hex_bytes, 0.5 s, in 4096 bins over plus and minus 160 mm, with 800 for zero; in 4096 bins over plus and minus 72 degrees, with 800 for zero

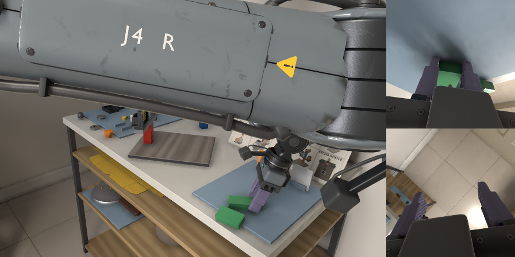R 288 233 239, 53 85 5, 10 0 -99, 80. L 181 487 659, -30 95 3, -9 0 -100, 35. Base. Camera 511, 2 39 92, 100 -4 0

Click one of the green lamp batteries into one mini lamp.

80080080080080080024F73682F50B79F8F6811FD4800800800
